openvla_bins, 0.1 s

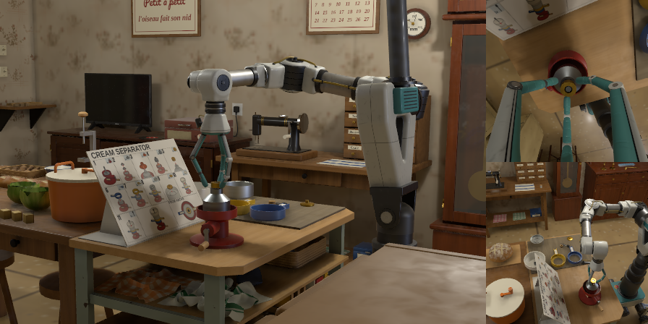R -80 61 1983, 0 99 14, 99 -2 16, 43, tips 0 -28 199, 25 14 199, -24 14 199. Base. Camera 526, 1 -99 -14

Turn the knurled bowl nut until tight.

128 127 128 128 86 123 63 128 128 128 128 128 128 128 128 128 128 128 128
